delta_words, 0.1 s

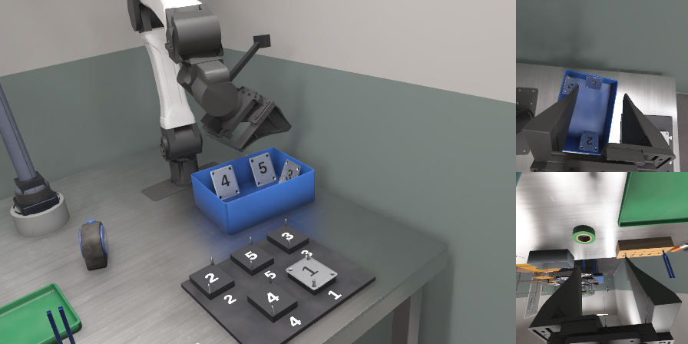R -511 354 361, 44 77 -47, 68 6 73, 75. L 5 303 814, 51 79 33, 55 0 -84, 75. Camera 476, -4 45 89, 100 8 0

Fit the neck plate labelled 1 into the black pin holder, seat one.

done
